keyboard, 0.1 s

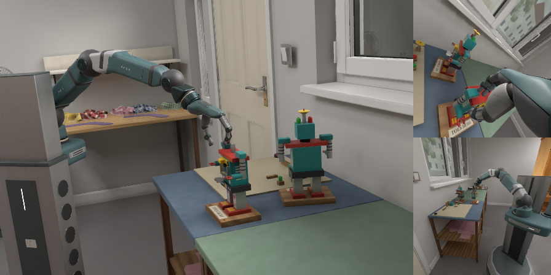R 9 334 1430, 12 99 -8, 83 -15 -54, 40, tips 15 19 124, 24 75 126, 7 75 126. Base. Camera 557, -2 22 98, 100 8 0

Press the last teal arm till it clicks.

> a1 f4 e1 x1
